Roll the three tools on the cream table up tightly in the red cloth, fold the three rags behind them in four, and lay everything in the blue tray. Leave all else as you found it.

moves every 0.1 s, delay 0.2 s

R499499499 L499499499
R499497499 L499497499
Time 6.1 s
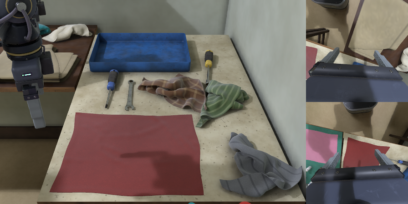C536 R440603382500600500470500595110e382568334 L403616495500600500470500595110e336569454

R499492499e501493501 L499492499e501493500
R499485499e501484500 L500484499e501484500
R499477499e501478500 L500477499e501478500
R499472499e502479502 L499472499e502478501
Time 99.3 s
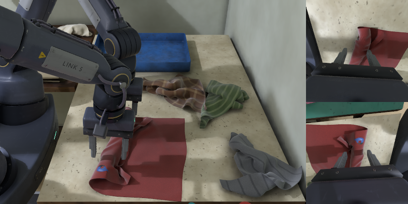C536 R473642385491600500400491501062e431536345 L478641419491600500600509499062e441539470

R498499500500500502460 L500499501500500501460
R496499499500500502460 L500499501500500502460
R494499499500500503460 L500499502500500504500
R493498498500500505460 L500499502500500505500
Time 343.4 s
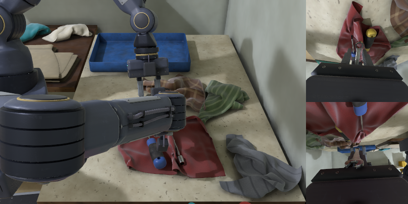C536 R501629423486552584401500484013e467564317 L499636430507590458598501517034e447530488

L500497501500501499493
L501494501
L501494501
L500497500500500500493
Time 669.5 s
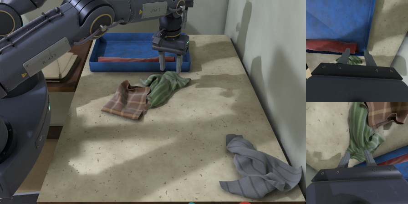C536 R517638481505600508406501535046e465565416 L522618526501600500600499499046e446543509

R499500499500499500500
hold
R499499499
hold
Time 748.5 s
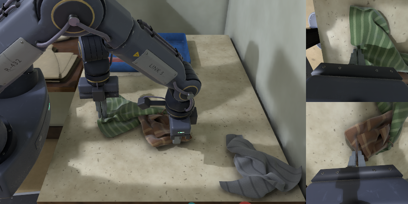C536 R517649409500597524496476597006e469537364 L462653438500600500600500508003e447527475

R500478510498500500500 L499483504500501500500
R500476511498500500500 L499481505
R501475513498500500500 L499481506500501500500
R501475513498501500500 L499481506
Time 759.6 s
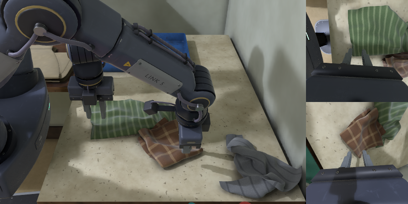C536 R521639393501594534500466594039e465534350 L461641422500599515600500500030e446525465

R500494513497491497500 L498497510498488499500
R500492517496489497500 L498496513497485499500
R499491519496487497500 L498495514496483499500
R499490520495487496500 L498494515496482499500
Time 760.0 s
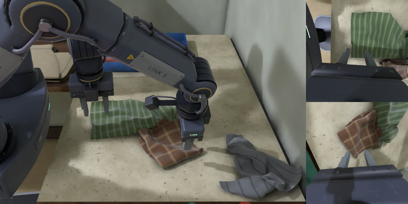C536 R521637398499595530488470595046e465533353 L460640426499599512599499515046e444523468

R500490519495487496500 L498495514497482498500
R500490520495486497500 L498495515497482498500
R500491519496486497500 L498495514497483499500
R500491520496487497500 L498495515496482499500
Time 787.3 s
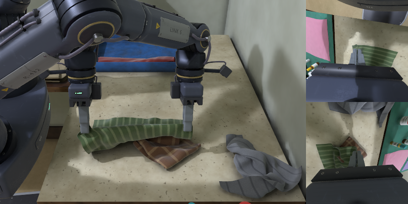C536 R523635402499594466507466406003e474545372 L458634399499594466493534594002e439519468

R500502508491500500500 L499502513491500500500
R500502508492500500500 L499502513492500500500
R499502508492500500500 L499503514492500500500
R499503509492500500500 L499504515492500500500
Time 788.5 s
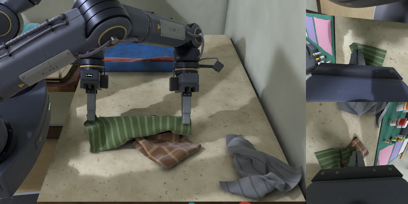C536 R523639412499580440507440420003e475559395 L458638415499580439493560579002e444535503

R499500499
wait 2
R499500500 L499500501
R499501500 L499501502
R499503502 L499503505
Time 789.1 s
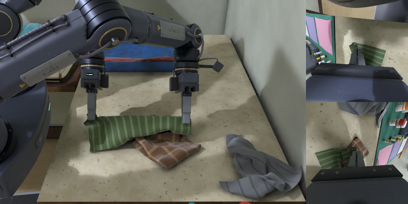C536 R523639412499579439507440421003e475559395 L459638415499579439492561579002e444536504

R500505503500499499500 L499505508
R500506504 L499507511
R499506504 L499508513501500499500
R499506505 L499508513
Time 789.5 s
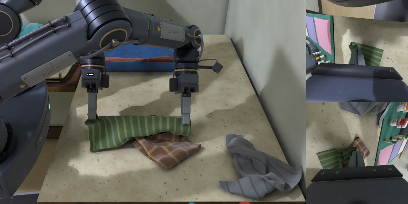C536 R523641413500579439508439421003e475561397 L459640418499579439492561579002e444537507

R499507506501500500500 L499508513
R500507506 L499508513501500500500
R500506507502500499500 L499509513502500500500
R499506507502500499500 L500509512503500500500
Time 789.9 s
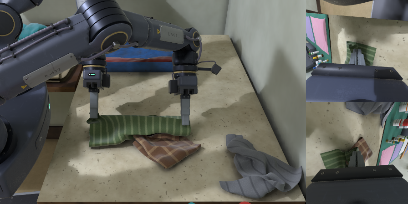C536 R523644416500580440508440420003e475564399 L459643424500580439493560579002e442540510

R499505507502500500500 L500510512
R499505507502500500500 L499509511502500500500
R500504506502500500500 L499508510502500500500
R499503504 L499505507
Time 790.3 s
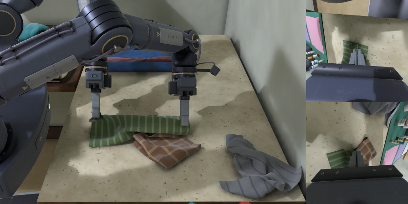C536 R523646419500581442507442419003e475566400 L459647429500581442493558581002e442541512

R499502502501500500500 L499503504
L499501501501500500500
R500499499
hold
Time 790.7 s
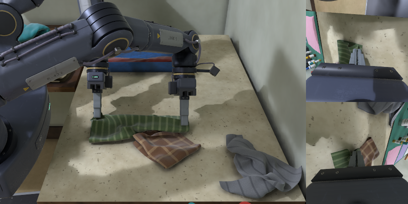C536 R523648421500582443507443418003e475567401 L459649432500582443493557582002e442541512

hold
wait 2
R500499499500500500521 L499500500500500500520
hold
hold
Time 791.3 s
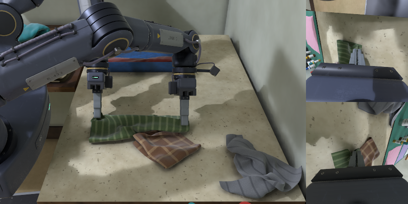C536 R523647421500582443507444418003e475567401 L459649432500583444493556582002e442541512

hold
L499499499
hold
hold
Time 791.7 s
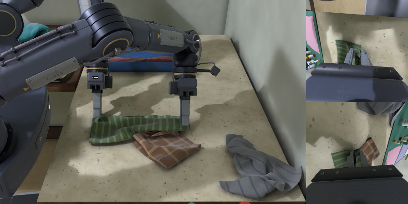C536 R523647421500582443507444418024e475567401 L459650432500583444493556582022e442541512

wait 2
R499498501501500500500 L499499500
R499498502 L499498502
R499498504502500500500 L499498504501500500500
R499499506502500500500 L499499505503500500500
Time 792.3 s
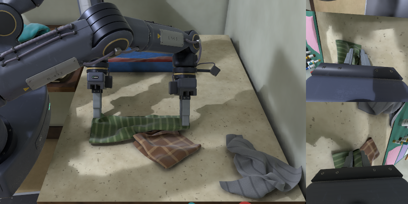C536 R523647421500583444507444417024e475567401 L459649432500583444493556582022e442541513

R500498509503500500500 L499500506504500500500
R499499511504500500500 L500499507504500500500
R499499513506500500500 L499499509505500500500
R499499513506500500500 L499498510506500500500
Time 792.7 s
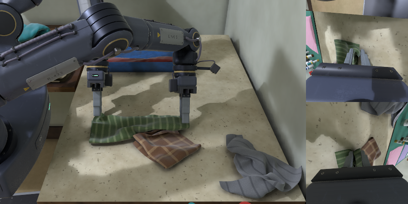C536 R524647425500585447507447416024e475567402 L459649435500585447493553584022e440538511

R499497513506500500500 L499497509506500500500
R499496513506500500500 L500496509506500500500
R499493510506500499500 L500493507506500500500
R499491507506500499500 L500490505506500500500
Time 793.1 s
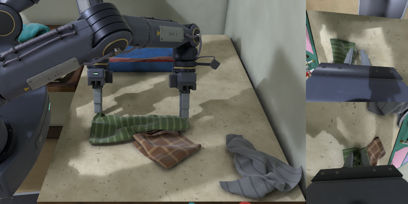C536 R523646430499589454507454412024e475567402 L459648439500588453493546588022e438533507

R499488505505500500500 L500488504505500500500e490488494
R498487504505500501500 L499487503505500500500e489489496
R498486503504500500500 L500486503504500500500e489489495
R498486503504500500500 L500485502504500500500e489488493
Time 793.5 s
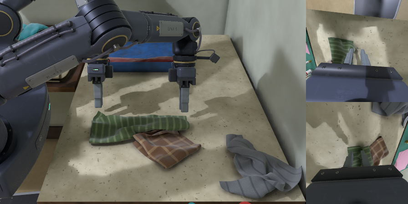C536 R523643434500592460507461408024e475563400 L459645441500592460493540592022e434527504

R499487503504500500500 L500486502504500500500e489489494
R499487503505500500500 L499486502505500500500
R498488503504500500500 L499487502504500500500
R499488503503500500500 L500489502503500500500
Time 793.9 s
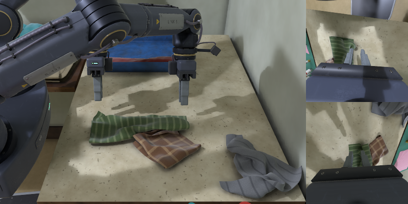C536 R523637435500594466507466406024e474559397 L459639443500594466493534594022e429522501

R499492502502500500500 L500492501502500500500
R500495501502500500500 L500495500502500500500
hold
hold
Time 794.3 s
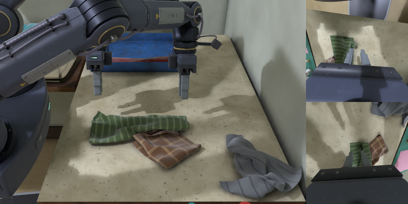C536 R523634437500595470507470405024e474557396 L460635444500595470493530595022e426520500

hold
R498499497501501499526 L501499500499500500508
R498499495502503499500e503497490 L504499500
R497498490504505499500e505494483 L510500500498500500500
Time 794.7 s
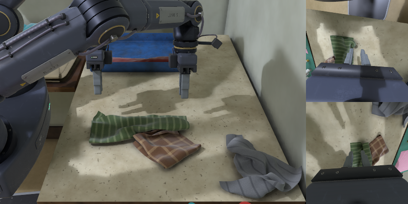C536 R523633437500596471507471405024e474557396 L460635444500595470493530595022e426520500

R497499486505507499500 L515500500498500500500
R497498483507510499500 L518500500497500500500
R497498481508511499500 L521499500496500500500
R496498480508512498500 L522500500496500500500
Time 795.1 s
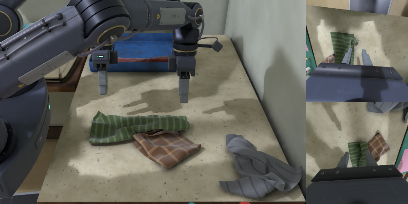C536 R522633432499597478497478403050e475552387 L466635444500594467493533594030e428522502

R496498479508512498500 L523499501496500500500
R496497480509512498500 L522499500496500499500
R497498481509511499500 L522499501496500499500
R497498481508512499500 L522500500495500500500
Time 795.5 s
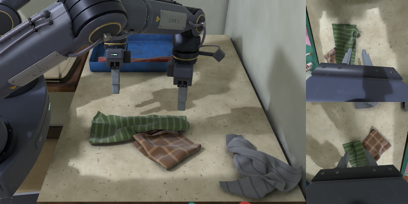C536 R521633424499599490480490403050e474546374 L475635444499592461493538592030e433527506

R497499481507512499500 L522500500495500500500
R496499483506512499500 L522501499495500500500
R496500483506513500500 L522501499495499500500
R496501484505514501500 L522502498495500500500
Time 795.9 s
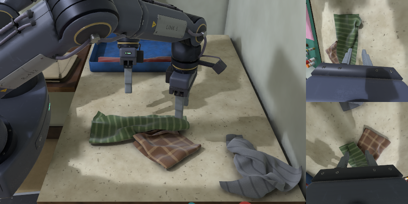C536 R520632416500600500464500407050e472541363 L484635444499589455493545589030e437533509

R496501485505514502500 L521502498494500499500
R495501486505514502500 L522502498494500499500
R496501485505514501500 L521502498494500500500
R496501485504513501500 L521502497494500500500e513522507
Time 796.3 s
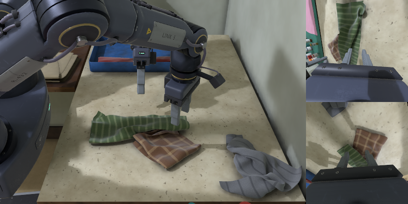C536 R518633410499600508445506416050e470539356 L494636444499585448493552585030e442540512

R496502485504514502500 L521502498494499500500e512522507
R496501486504514502500 L521502498495499499500e512521504
R496501486504513501500 L521502497495500499500
R496502486505513501500 L521503496494500500500
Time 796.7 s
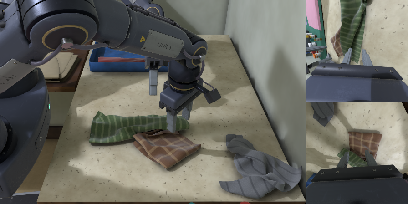C536 R517634404499599514430509429050e467537350 L503637443499581441492559581030e447549514

R496504487505514502500 L522503495494500500500
R496506489504514502500 L523504494494500500500
R495507490504514503500 L524505491493500499500
R495508492503512503500 L521506490494500500500
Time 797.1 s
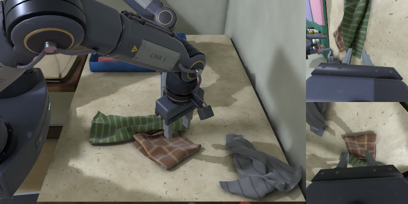C536 R516636399500598520417512445050e465536344 L513639441499576435492565575030e452558514

R496509493503510502500 L518506491495500500500
R496506496502507501500 L513504493496500500500
R497503497501505501500 L508502496
R498501499 L503500498499499499500
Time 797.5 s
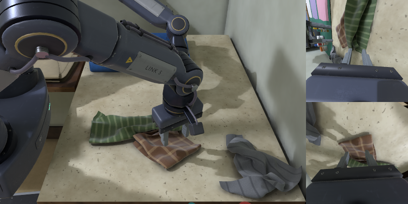C536 R514639396500597525410511458050e464536342 L520641438499570429492571570030e458566512

L501500499
hold
hold
hold
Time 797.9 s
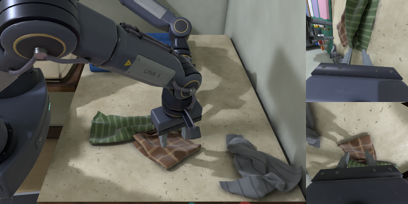C536 R514640396500597525409510460050e464536342 L521642437500570428492571570030e458567511

hold
R499499501
L499499501
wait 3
R499501500 L499499499500501500494
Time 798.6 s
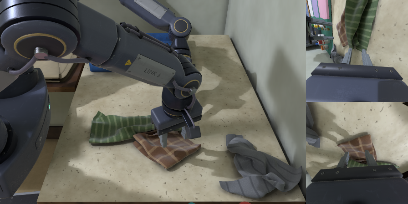C536 R514640397500597525409510460050e465536342 L521642437500570428492571570030e458567511

R499502500 L500499497
R499505501499500500500 L501499494
R499507501498500500500 L502499493500500500505
R500510501498500500500 L502499491
R500511501498500500500 L502499490
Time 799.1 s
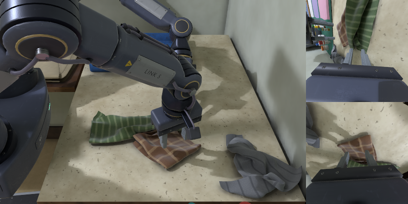C536 R514641397500597524409510460050e466537343 L522641436499570428493571570024e459568510

R499511501498500500500 L502500489
R499510502498500500500 L502501489
R499510501 L502504490
R499509501 L501505490
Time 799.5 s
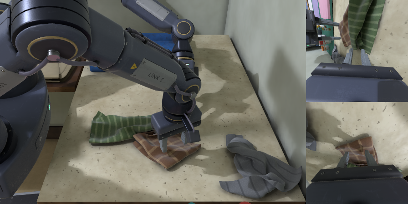C536 R514646397500598521409509460050e468539346 L523642432499570428493571570025e461568507

R499508500 L500506491
R500506500 L500506492
R500504500 L500505494
R499503500 L499503496
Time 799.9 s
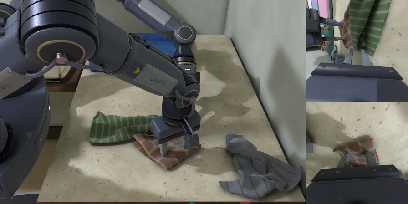C536 R514650398500598520409508460050e470541346 L524644428499570428493571570025e463570505

R499501500
hold
hold
hold
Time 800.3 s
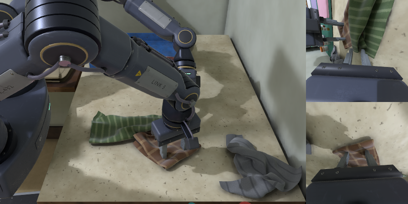C536 R514651398500598520409508460050e470542347 L524645426499570428493571570025e463570504

R499500500
R499501501
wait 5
R499500500
R499501500
hold
hold
hold
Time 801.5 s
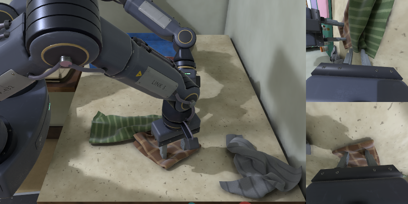C536 R514651398500598520409508460050e470542347 L524645426499570428493571570025e463570504

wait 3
L499500499500500500497
L499500498500500500507
L499502497
L499503495
L499504494
L499504494
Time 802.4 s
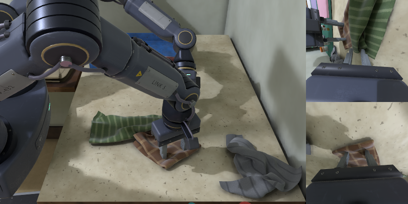C536 R514651398500598520409508460050e470542347 L524646425499570428493571570025e464571504

L499504494
L499504495
L499503496
hold
